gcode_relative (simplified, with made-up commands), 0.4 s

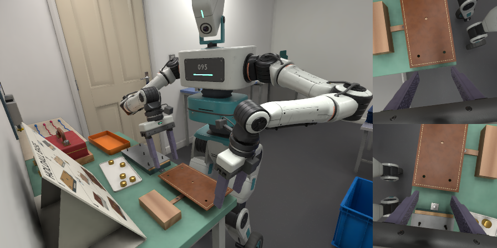R 406 -8 879, 4 24 -97, 99 -15 0, 76. L 448 284 880, -4 -24 -97, -99 16 0, 76. Base. Camera 874 517 1281, -71 -62 -34, -63 77 -7

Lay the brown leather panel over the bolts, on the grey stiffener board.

T1 G91 G1 X0.0 Y5.3 Z-22.9
T2 G91 G1 X0.7 Y-6.7 Z-23.8
